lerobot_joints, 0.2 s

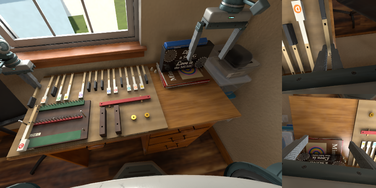R joints 109 55 -88 112 -73 102 -121, 527 -309 281, 0 0 -100, 0 100 0, 128. L joints 92 59 -107 68 -83 77 -165, 650 583 39, 0 0 -100, -12 99 0, 12. Torso joints 646. Base. Camera 130 -5 573, 61 -5 -79, -8 -100 0
{"right_j1.pos": 108.8, "right_j2.pos": 55.2, "right_j3.pos": -87.5, "right_j4.pos": 111.9, "right_j5.pos": -73.1, "right_j6.pos": 102.4, "right_j7.pos": -121.2, "right_grip.pos": 100, "left_j1.pos": 92.4, "left_j2.pos": 59.3, "left_j3.pos": -106.7, "left_j4.pos": 67.7, "left_j5.pos": -83.5, "left_j6.pos": 76.8, "left_j7.pos": -165.3, "left_grip.pos": 9, "t1.pos": 645.8, "forward.pos": 0.0, "left.pos": 0.0, "turn_left.pos": 0.0}

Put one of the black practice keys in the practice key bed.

{"right_j1.pos": 108.9, "right_j2.pos": 55.2, "right_j3.pos": -87.5, "right_j4.pos": 112.0, "right_j5.pos": -73.1, "right_j6.pos": 102.4, "right_j7.pos": -121.2, "right_grip.pos": 100, "left_j1.pos": 95.2, "left_j2.pos": 59.7, "left_j3.pos": -106.1, "left_j4.pos": 68.8, "left_j5.pos": -83.5, "left_j6.pos": 80.1, "left_j7.pos": -164.6, "left_grip.pos": 7, "t1.pos": 645.9, "forward.pos": 0.0, "left.pos": 0.0, "turn_left.pos": 0.0}
